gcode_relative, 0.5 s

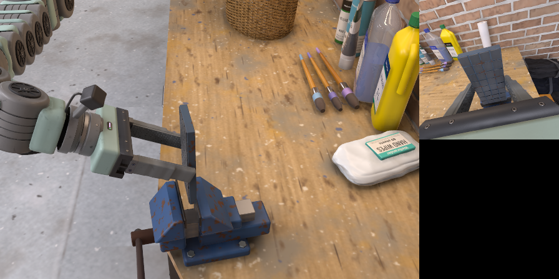R 829 5 236, 26 84 -47, 96 -30 0, 69. Base. Camera 1290 -202 711, -66 37 -66, 49 87 0

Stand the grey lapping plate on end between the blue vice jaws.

G91 G1 X-0.2 Y-4.9 Z-41.7 A0.5 B-0.2 C0.1 S54.6
M100 (base) -0.1 -0.3 0.0
